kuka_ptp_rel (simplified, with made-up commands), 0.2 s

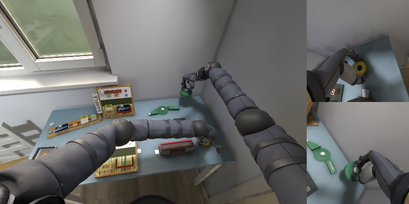R joints 68 6 -43 32 60 -59 -33, 750 -99 141, 0 0 -100, 73 68 0, 13, tips 15 29 124, 24 57 125, 6 56 125, -11 43 56, -22 42 51. L joints 55 -7 -89 65 35 -48 35, 489 -218 16, 1 -1 -100, -65 76 -1, 61, tips 14 -9 124, 24 -85 126, 7 -85 125, -10 -41 66, -21 -39 60. Torso joints 632. Camera 129 12 668, 67 10 -73, 15 -99 0

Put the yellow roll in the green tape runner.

R: GRIP(0.1)
L: GRIP(50.3)
L: SET_thumb({thumb_x 0.9, thumb_y -9.8, thumb_z 0.0})
L: SET_index({index_x 0.0, index_y 7.6, index_z 0.0})
L: SET_middle({middle_x 0.0, middle_y 7.7, middle_z 0.0})
